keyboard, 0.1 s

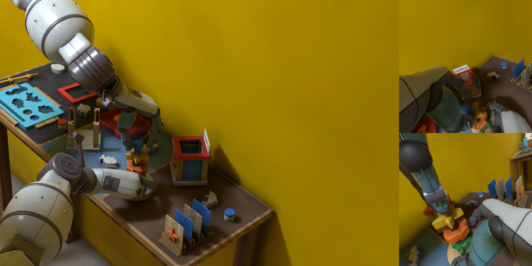R -59 1135 1357, 27 60 76, 94 0 -34, 49, tips 25 11 154, 23 105 155, 8 54 85. L -56 1012 1367, 1 100 -2, -88 0 -48, 31, tips 21 -32 153, 34 -83 155, 9 -84 155. Base. Camera 1166, 6 58 81, 100 -10 0

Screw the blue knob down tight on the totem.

R> x15 L> a1 q7 x1
